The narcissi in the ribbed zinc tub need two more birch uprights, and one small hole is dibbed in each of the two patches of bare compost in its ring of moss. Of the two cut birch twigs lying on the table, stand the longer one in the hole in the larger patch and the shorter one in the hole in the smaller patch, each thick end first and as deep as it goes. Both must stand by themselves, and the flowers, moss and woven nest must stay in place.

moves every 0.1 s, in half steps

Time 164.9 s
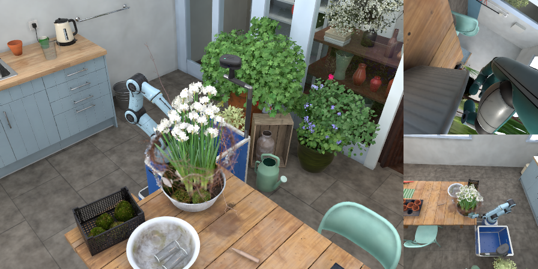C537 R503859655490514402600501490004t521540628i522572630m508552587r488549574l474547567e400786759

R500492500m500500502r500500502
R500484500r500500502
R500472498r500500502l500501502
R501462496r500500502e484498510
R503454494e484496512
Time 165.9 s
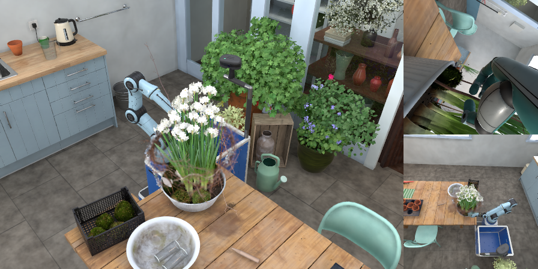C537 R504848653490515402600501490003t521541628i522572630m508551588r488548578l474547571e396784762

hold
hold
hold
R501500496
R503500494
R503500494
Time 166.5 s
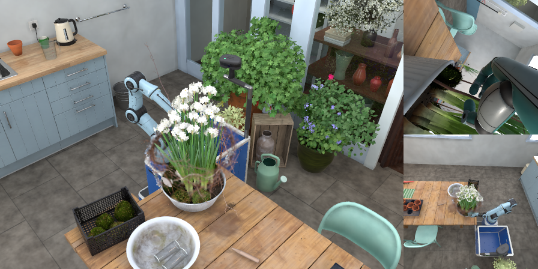C537 R504848653490514402600501490003t521541628i522572630m508551588r488548578l474547571e397784762

hold
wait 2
Rt500503499i500497500
Rt500505499i500495500
Rt500504500
Rt500503500i501495500
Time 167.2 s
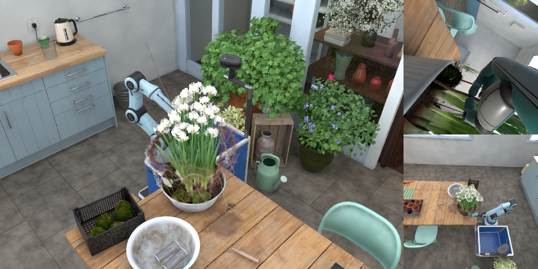C537 R504848652490514402600501490000t521545628i522568630m508551588r488548578l474547571e397784762

Rt500503500i501495500
Ri500498500
Rt500503498i500497498m500500499r500500499l501500499
Rt501508495i501492495m500500496r500500497l501500497
Rt502512492i503488492r500500496
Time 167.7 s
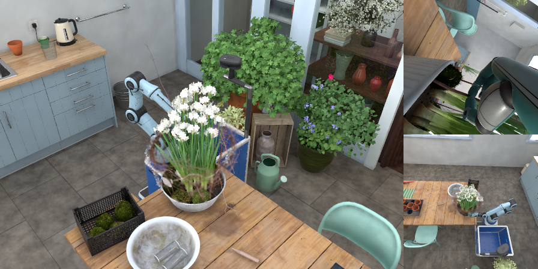C537 R504848652490514402600501490000t521547627i522565629m508552586r488548576l475547569e397784762

Rm500500496l501500497
Rt502512494i502488493m500500496r500500497l501501497
Rt501512494i498489494m500500496r500500497l501501497
R500504500m500500496r500500497l500500497
R500508500m500500496r500501497l500500497
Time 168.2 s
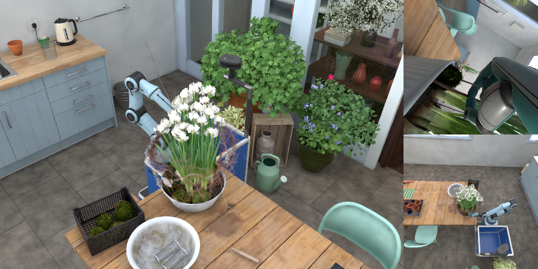C537 R504848652490514401600501490000t520547627i522564629m508552580r488548572l475547565e397784762

R500514500
R500522500m500500497r500501497l500501497
R500524500
R500526498m500501498r500501497l500501498
R500528498
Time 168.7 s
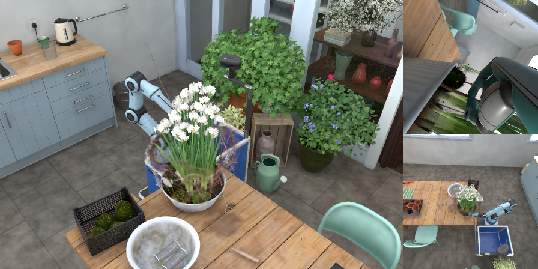C537 R504851653490514401600501490000t518547627i522564629m508552576r489549568l474549561e398785762

R500530498
R500532498t507512494m500501499r499502499l500501499
R500532498t506512494
R503530496
hold
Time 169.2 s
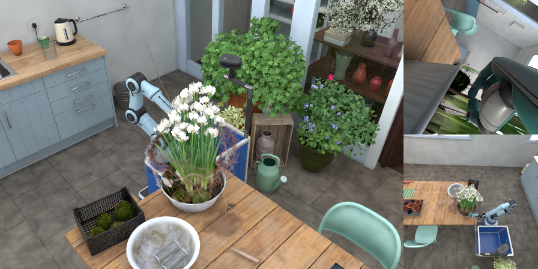C537 R504854653490514401600500490000t515546626i523563629m508553575r488551566l474550560e399785761

hold
hold
hold
R501512496t504507498i501495497
R501506496t500501500i500499500
R501500496500502502500t500499500i500501500
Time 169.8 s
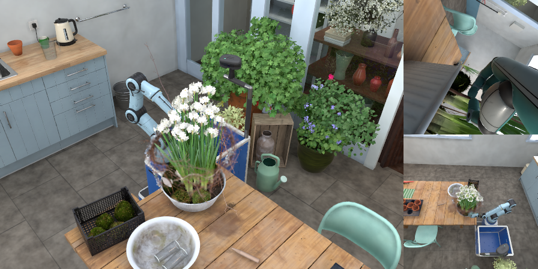C537 R504854653491515402600501491000t514546626i523563629m508553574r488551566l474550560e400785761

R501492496
R501484496t501499500i500502500
R501478496t501499500i500502500
R500482498500500500500t500496500i500504500
Rt500496500
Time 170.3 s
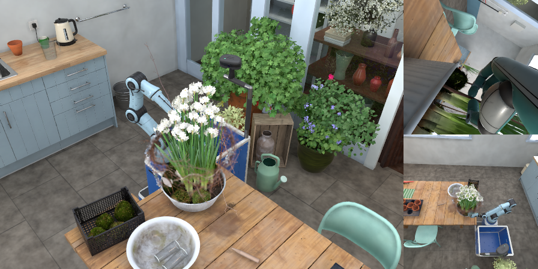C537 R504851652490514402599501490000t515543626i523566629m508553574r488551566l474550560e399784761

Rt501497500i499504500m500499503r500499502l500499502
Rt503499501i499503500m500499507r500498505l501498504
Rt504501502i499503501r500499504l501497505
Rt504501502m499500507r500498507l501498506
Rt503503501i500497500m499500508r500499508l501499507
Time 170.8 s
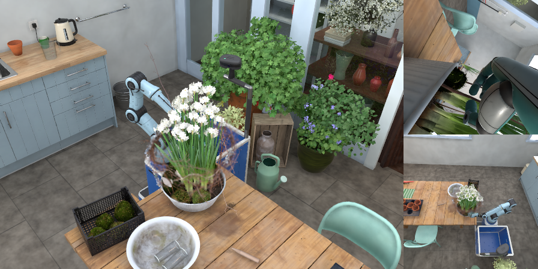C537 R504851652490514402599501490003t519541628i521571630m508552582r488549572l474547566e399784761

Rt502505500i500495500r500499507
Rt501505500m500500504
Ri501495500
Rt501498500i501495500
Rt500499500i500499500
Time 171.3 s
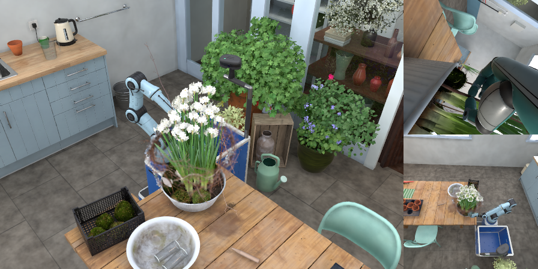C537 R504851653490514402599501490000t520545628i522565630m507552588r488548579l475546571e399784761

Rt501505497i501496497m500500499r500500498l500500499
Rt501511494i501492494m500500496r500500496l500500497
Rt502514492i502489492l501500497
Rt502512494m500500496r500500496l501501497
Ri502489494m500500496r500500497l501501497
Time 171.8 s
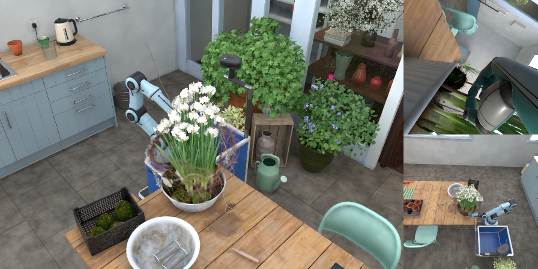C537 R504851652490514402599501490000t521547626i522564628m508552584r488548575l475547568e399784761

Rt502512495m500500496r500500497l501501497
R500502500m500500496r500501497l500501497
R500504500m500500496r500501497l500501497
R502508498
R502512498t502510495i502491495m500500497r500501497l500501497
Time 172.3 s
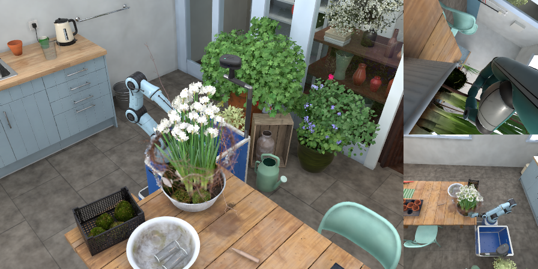C537 R504851653490514402599501490000t520547627i522563629m508552578r488549570l475548563e399784761

R500512498t502507497i501494497m500501498l500501498
R500512498t502504498i500497498m500501500r500501499l500501500
Rt503503499i500497499m500500502r500500501l501499502
Rt502502499i500499499m500500504r500500503l501499503
Rt503503499m500499504r500499504l501498503
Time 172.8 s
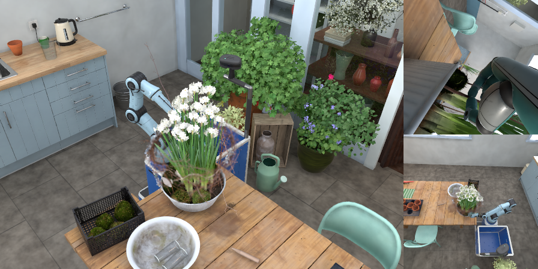C537 R504852653490514402599501490000t519546627i522564629m508552578r488549570l475548563e399784761

Rm500500504l500499503
Rr500500502
Rm500500502
R500506500i500498500r500500501
R500506502
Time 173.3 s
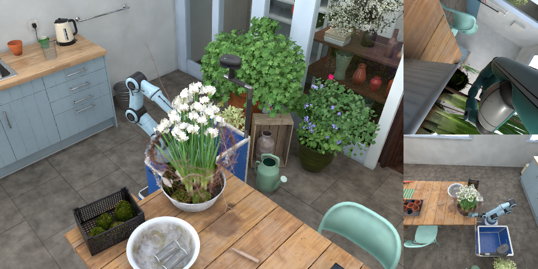C537 R504852653490514402599501490000t520546627i522564629m508552582r489549573l474547566e399784761

R501508504e496508497
R501508504l501500501e498508498
R499508504
R498506502t503505499i501496498l501500500
R496504499t502505498i501495497m500500499r499500499l500500499
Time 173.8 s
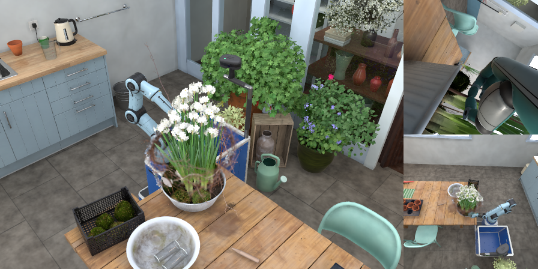C537 R504854654490514402599501490000t521547627i522565630m508552582r489549574l475547567e399785760

R497504495t502506498i501494497
Rr500500498l500500499
R501502496t501507497i501493496m500501499l500501499
R502502498
R504502501t502508496i502492495m500501498r500501498l500501498
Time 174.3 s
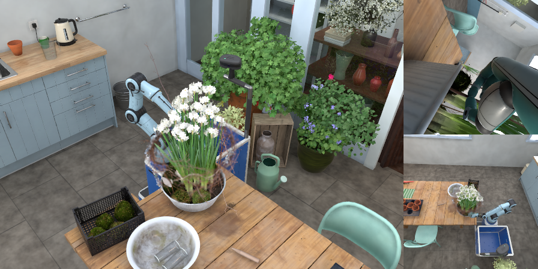C537 R503854653490514402599501490000t521547627i522564630m508553581r488549572l474548565e399786761

hold
Rt502509496i502491495m500500498
Rt502510495i501490494m500500498r500501499l501500499
hold
Rt502511494i502489493m500500498r499501498l500500499
hold
R500502498t503512494m500500498l500501499
R500506500t503513493i503488492r500501499l500501499
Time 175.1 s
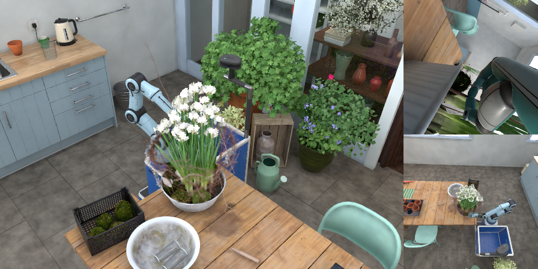C537 R504854653490515402599501490000t520547627i522564630m508553577r488551568l474549562e399785761

R500508500
R502512502
R502510502
R500510502
R498508500m500501499r500500498l501500499
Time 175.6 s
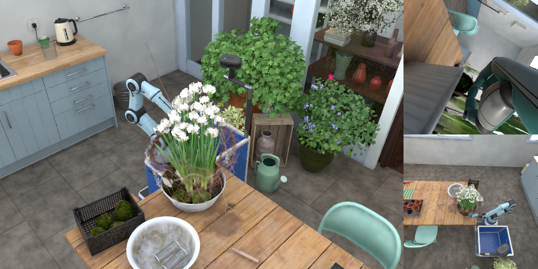C537 R504856654490515402599501490000t520547627i522564630m508553576r488551568l474550562e400786760

R498508498
R500508498
R502508500
hold
hold
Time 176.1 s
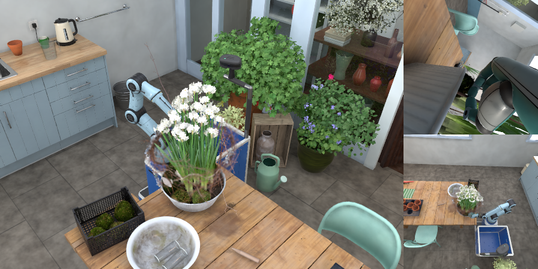C537 R503857654490514402599501490000t520547627i522564630m508554575r488551566l474550561e400786760

hold
R500510500
R500512500
hold
R500512500
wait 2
R500506500t503506497i502493496
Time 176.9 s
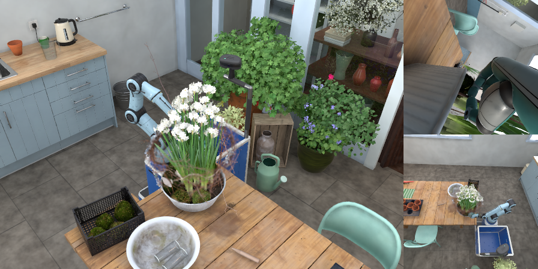C537 R503857654490514402599501490000t519547627i522564630m508554575r488551566l474550561e400786760

R500502500t501500500i500499500
R500500500t500499500i500501500
R502498500t500499500
R501494506t500499500i499502500
R502490512t500498500
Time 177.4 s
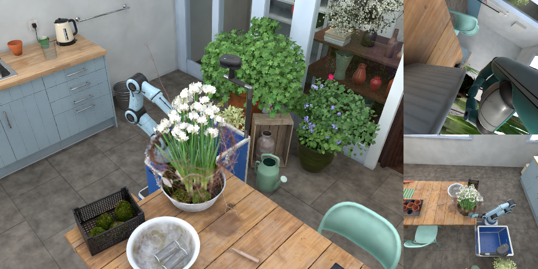C537 R504857654490515402599501490000t519546627i522565630m508554575r488551566l474550561e400786759

R502488527t500495500i499505500m500500501r500500501
R504486543t501491500i499509499m500499506r500499502l500499502
R505488563m500499507r500497507l501498506
R506490580t501496501m499500507r500498505l500498504
R505492590t501499501m499500507r500497505l501497504e452494432
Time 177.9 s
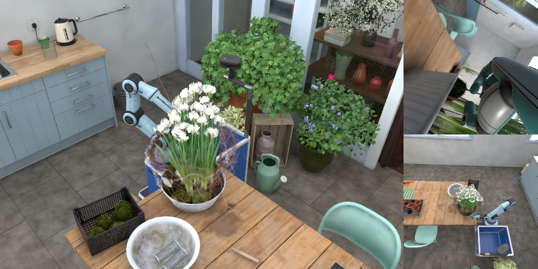C537 R504854664490514402600501490009t520537628i521575629m508553582r488548572l474548565e393784754

R500492595m500499506r500498504l501498504
R496494596
R492494592m500500502
R492498564m500500501r500501502l500501502
R495498534
